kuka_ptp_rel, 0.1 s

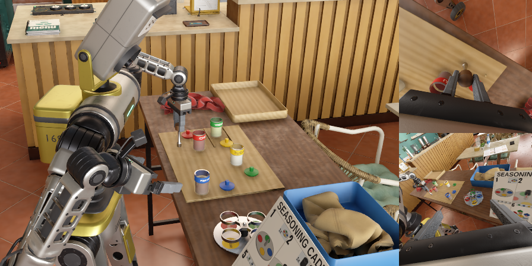R joints -20 49 75 142 -51 92 -9, 235 -266 370, 47 74 -48, 80 -59 -12, 110. L joints 83 123 -106 118 82 -70 32, 170 522 95, -1 1 -100, -58 81 1, 31. Torso joints 483. Base. Camera 416 -1182 949, -9 89 -46, 99 11 2

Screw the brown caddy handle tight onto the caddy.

L: PTP_REL {A1 -0.01, A2 0.02, A3 -0.01, A4 -0.03, A5 0.01, A6 0.02, A7 -0.05}
L: GRIP(0.0)
